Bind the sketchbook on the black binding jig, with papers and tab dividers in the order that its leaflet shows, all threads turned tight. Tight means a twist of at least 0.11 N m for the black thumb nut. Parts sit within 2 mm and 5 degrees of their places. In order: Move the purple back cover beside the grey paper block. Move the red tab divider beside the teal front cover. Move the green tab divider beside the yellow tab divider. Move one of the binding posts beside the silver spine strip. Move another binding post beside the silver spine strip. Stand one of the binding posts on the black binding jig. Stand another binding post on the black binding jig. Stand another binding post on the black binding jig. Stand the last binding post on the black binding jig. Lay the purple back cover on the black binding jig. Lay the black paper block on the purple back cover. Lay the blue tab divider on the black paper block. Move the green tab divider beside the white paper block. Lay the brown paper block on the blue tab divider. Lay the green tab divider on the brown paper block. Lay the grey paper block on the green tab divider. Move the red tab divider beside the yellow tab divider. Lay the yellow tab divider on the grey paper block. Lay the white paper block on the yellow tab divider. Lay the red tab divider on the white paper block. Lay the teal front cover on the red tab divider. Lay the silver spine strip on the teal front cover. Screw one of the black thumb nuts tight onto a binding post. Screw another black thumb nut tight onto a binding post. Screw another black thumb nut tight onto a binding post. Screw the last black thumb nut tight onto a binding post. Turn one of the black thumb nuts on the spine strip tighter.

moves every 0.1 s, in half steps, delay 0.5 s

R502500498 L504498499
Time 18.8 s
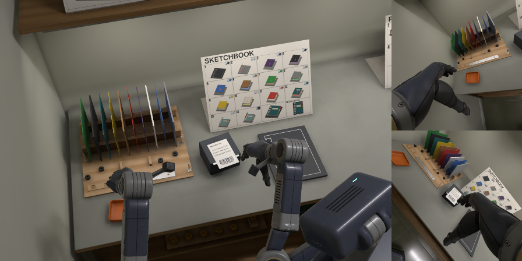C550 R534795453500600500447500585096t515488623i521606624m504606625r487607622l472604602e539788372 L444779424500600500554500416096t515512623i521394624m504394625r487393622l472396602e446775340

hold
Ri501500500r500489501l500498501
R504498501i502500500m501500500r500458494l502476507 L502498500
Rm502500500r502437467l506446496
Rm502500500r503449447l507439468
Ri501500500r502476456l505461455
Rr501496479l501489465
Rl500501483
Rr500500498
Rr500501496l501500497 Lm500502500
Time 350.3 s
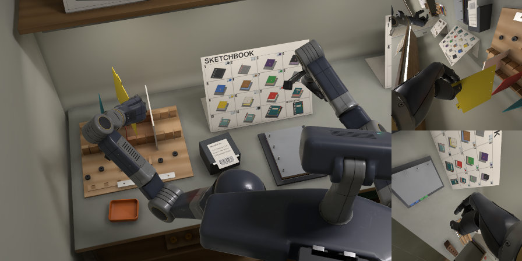C550 R595781514561575475472550582009t515530624i515564626m506544574r490540566l479539560e609752443 L443776503475546585403483481000t517455622i522444624m503447624r490460566l478461559e472800425

L605526490497500520500
L605530488495500521500
L603532488494502523500
L603534490494502523500
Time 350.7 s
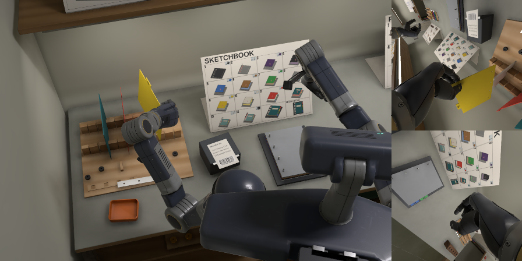C550 R595781513561575475472550582009t515530624i515564626m506544574r490540566l479539560e609752443 L466780501469545584406470481000t517455622i522444624m503447624r490460566l478461559e483809422

L603536490494500525500
L603534488496500526500
L601534488496500524500
L601534490496500524500e519502505
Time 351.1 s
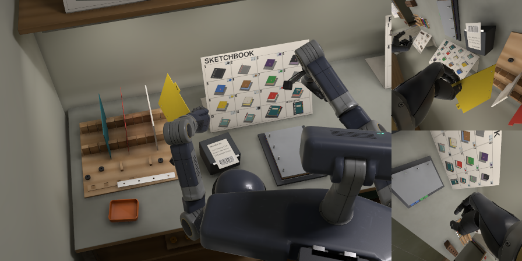C550 R595781514561575475472550582009t515530624i515564626m506544574r490540566l479539560e609752443 L489786499462542582413455483000t517455622i522444624m503447624r490460566l478461559e493815418

L603536490494500525500e515496519
L601536490494500525500
L601536490496500526500
L601536490496502526500
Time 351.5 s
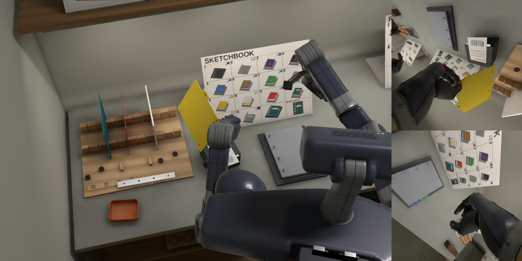C550 R595781514561575475472550582009t515530624i515564626m506544574r490540566l479539560e609752443 L511794497455537581423438485000t518455622i522444624m503447624r490460566l478461559e501819415

L601534490494502523500
L601534490494500523500
L601534490496500524500
L601536488496500524500
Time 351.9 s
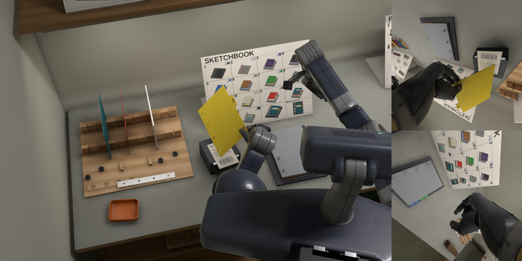C550 R595781514561575475472550582009t515530624i515564626m506544574r490540566l479539560e609752443 L533802495448531579436424488000t518455622i522444624m503447624r490460566l478461559e506817421

L597534489494500523500
L593532488494502523500
L579528488495502519500
L563524488495502517500
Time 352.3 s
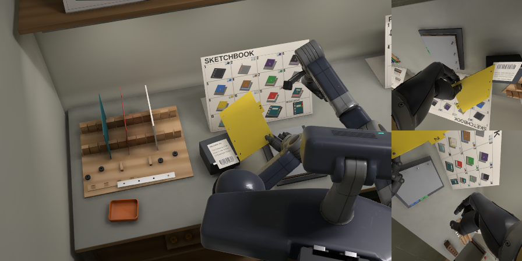C550 R595781514561575475472550582009t515530624i515564626m506544574r490540566l479539560e609752443 L555810494443524578452413491000t518455622i522444624m503447624r490460566l478461559e516812433

L551518488496500515500
L543516487496500514500
L538516488498502514500
L538516488498502514500
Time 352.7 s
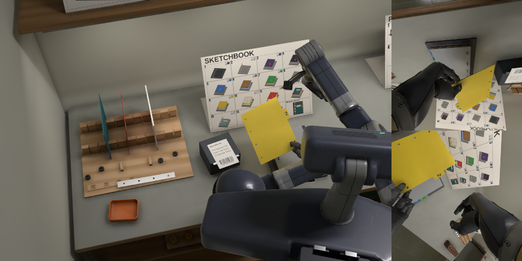C550 R595781514561575475472550582009t515530624i515564626m506544574r490540566l479539560e609752443 L576817491439515578469405494000t518455622i522444624m503447624r490460566l478461559e533805439

L534512489496500510500
L528510490497500508500
L515506492
hold
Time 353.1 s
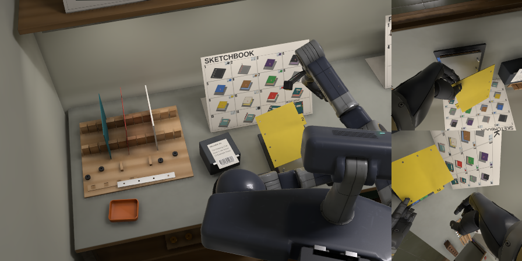C550 R595781513561575475472550582009t515530624i515564626m506544574r490540566l479539560e609752443 L587821489437510577481402497000t518455622i522444624m503447624r490460566l478461559e545800439

L498498500
hold
hold
hold
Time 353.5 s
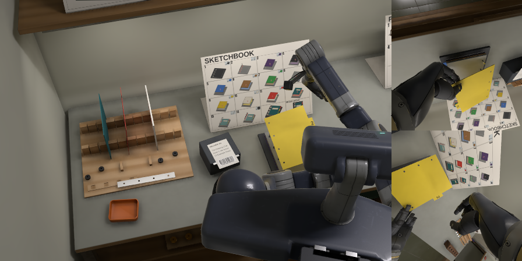C550 R595781513561575475472550582009t515530624i515564626m506544574r490540566l479539560e609752443 L594824487437506577489401499000t518455622i522444624m503447624r490460566l478461559e552797438

L498498498502500502500
hold
L500502498496500499500
L500510500490502500500
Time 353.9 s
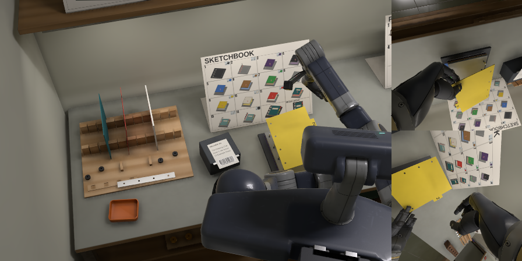C550 R595781513561575475472550582009t515530624i515564626m506544574r490540566l479539560e609752443 L594824487437507577488401499000t518455622i522444624m503447624r490460566l478461559e552797438

L498516502486502502500
L497522504480502501500
L497522504478502499500
L498518502482502499500
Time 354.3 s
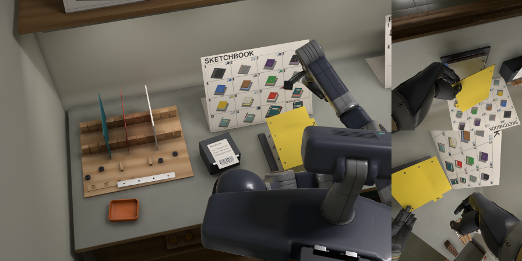C550 R595781513561575475472550582009t515530624i515564626m506544574r490540566l479539560e609752443 L594825487437507577489401500000t518455622i522444624m503447624r490460566l478461559e552797438

L498512500488502500500
hold
hold
hold
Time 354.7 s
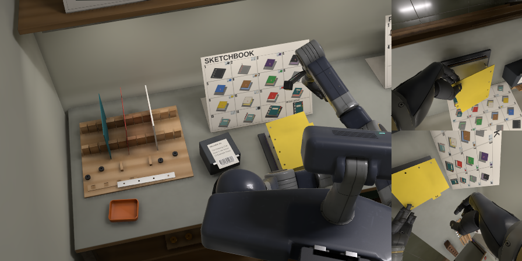C550 R595781513561575475472550582009t515530624i515564626m506544574r490540566l479539560e609752443 L594830488438517577489402514000t518455622i522444624m503447624r490460566l478461559e552796438

hold
hold
hold
hold
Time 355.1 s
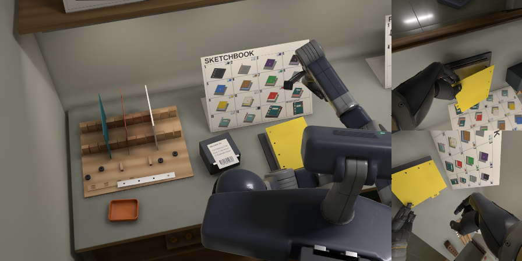C550 R595781513561575475472550582009t515530624i515564626m506544574r490540566l479539560e609752443 L594832488439522576490402519000t518455622i522444624m503447624r490460566l478461559e552796438

hold
L498500498
L496500499
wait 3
L500502498
L500504500500498500500
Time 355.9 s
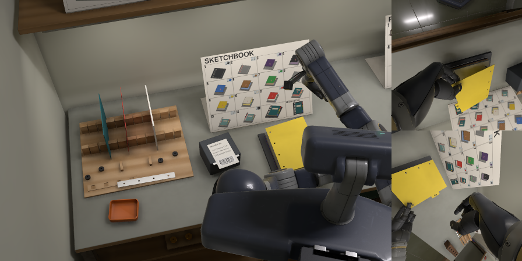C550 R595781513561575475472550582009t515530624i515564626m506544574r490540566l479539560e609752443 L594832488439522576490402519000t518455622i522444624m503447624r490460566l478461559e552796438

hold
L498500498
L498504498
L498506498
L498508498
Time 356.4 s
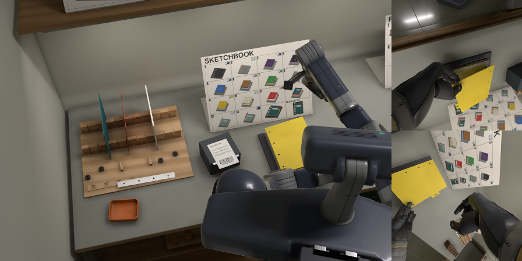C550 R595781513561575475472550582009t515530624i515564626m506544574r490540566l479539560e609752443 L594832488439522576490402519000t518455622i522444624m503447624r490460566l478461559e552796438

L500508498
L500508498
L498506498
L498504498
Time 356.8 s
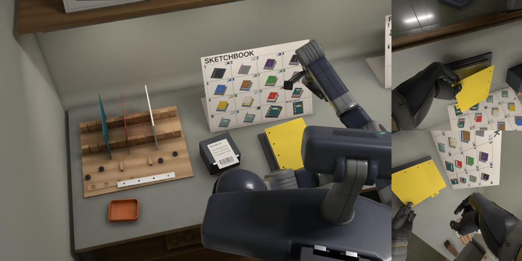C550 R595781513561575475472550582009t515530624i515564626m506544574r490540566l479539560e609752443 L594833489438522575489402519000t518455622i522444624m503447624r490460566l478461559e552796438

hold
hold
hold
hold
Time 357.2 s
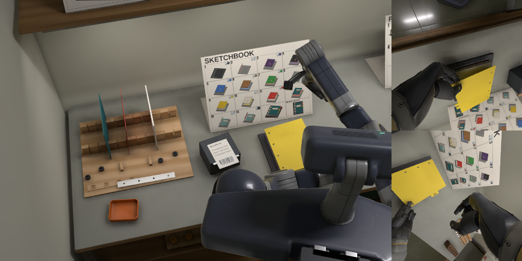C550 R595781513561575475472550582009t515530624i515564626m506544574r490540566l479539560e609752443 L594835488438522575489402519000t518455622i522444624m503447624r490460566l478461559e553796438

L498494498
L498490498
L498488500
L500486500
L500486498
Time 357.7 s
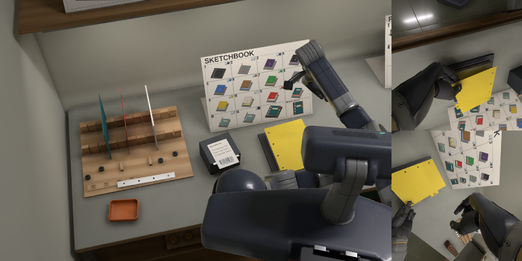C550 R595781513561575475472550582009t515530624i515564626m506544574r490540566l479539560e609752443 L594836488438522575490402519000t517455622i522444624m503447624r490460566l478461559e553796438

L500488498
hold
hold
L498498498
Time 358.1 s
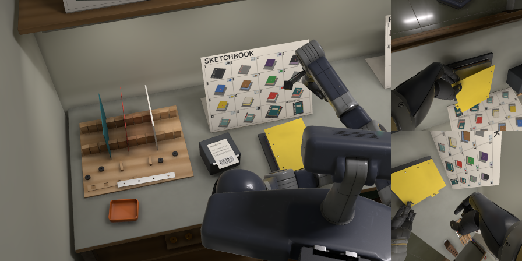C550 R595781513561575475472550582009t515530624i515564626m506544574r490540566l479539560e609752443 L594833489438522575489402519000t518455622i522444624m503447624r490460566l478461559e553796438

hold
hold
hold
hold
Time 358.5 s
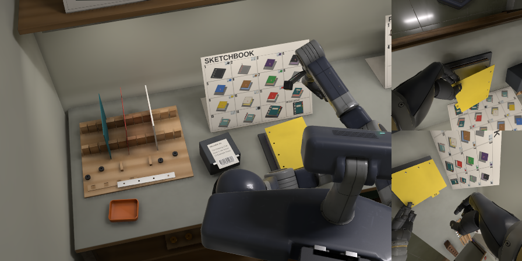C550 R595781513561575475472550582009t515530624i515564626m506544574r490540566l479539560e609752443 L594832489438522575489402519000t518455622i522444624m503447624r490460566l478461559e553796438

L501502496502500500500
L501504496
L501502496
hold
L500502498
L500506498
L498508498
L498508498
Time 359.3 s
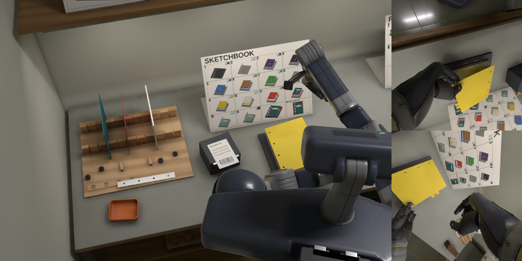C550 R595781513561575475472550582009t515530624i515564626m506544574r490540566l479539560e609752443 L594833488438521576490402519000t518455622i522444624m503447624r490460566l478461559e553796438

L498508498
L500508498
hold
hold
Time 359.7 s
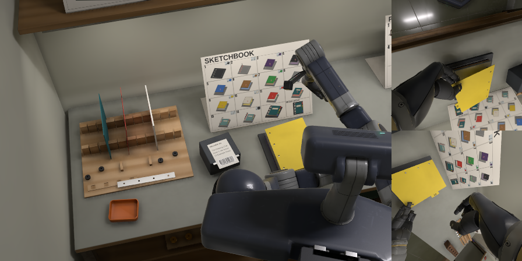C550 R595781513561575475472550582009t515530624i515564626m506544574r490540566l479539560e609752443 L594834488438521576489402519000t518455622i522444624m503447624r490460566l478461559e553796438

L498498498
hold
hold
hold
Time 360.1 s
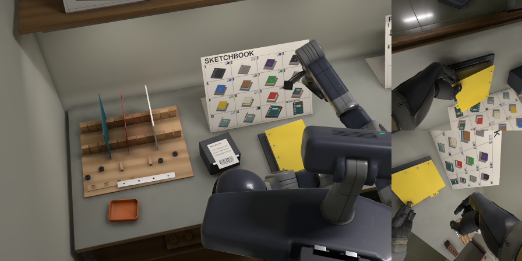C550 R595781513561575475472550582009t515530624i515564626m506544574r490540566l479539560e609752443 L594836488438521576489402519000t518455622i522444624m503447624r490460566l478461559e553796437

L498500498503500496500
L496500497503500492500
L496500497502500490500
L496498497502500490500
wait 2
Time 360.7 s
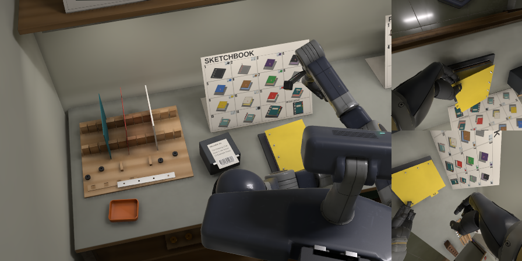C550 R595781513561575475472550582009t515530624i515564626m506544574r490540566l479539560e609752443 L594836488438521576489402518000t518455622i522444624m503447624r490460566l478461559e552797437

hold
Lt502486494i499508497m501501500
Lt499500500i500501500m500501500
Lt500502500i500499500m500499500
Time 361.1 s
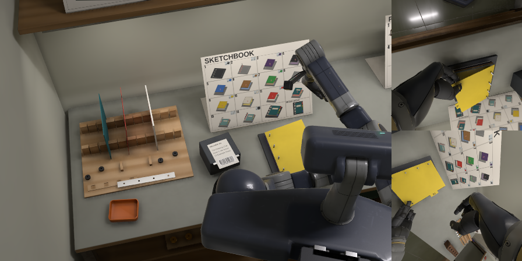C550 R595781513561575475472550582009t515530624i515564626m506544574r490540566l479539560e609752443 L593836488440525576482403517000t518455622i522444624m503447624r490460566l478461559e549799437

L500500502t500502500i500497500m499498500
L502500512500504500500t500501499
L511498522500508500500m499498500
L529498521500516500500t500501500i500501500
L544496513500522500500i500503499
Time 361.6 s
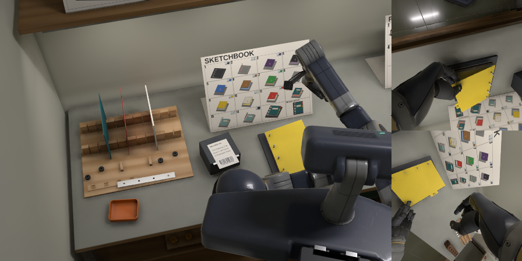C550 R595781513561575475472550582009t515530624i515564626m506544574r490540566l479539560e609752443 L594836488440524576482403517000t517457623i522443625m503446625r490460566l478461559e549799437

L542474505500518500500
L525450496500512498500i500503500
L497432493501506494500t499504501i501500501m502499500
L468428497502500488500t499506501i501498501m502498500
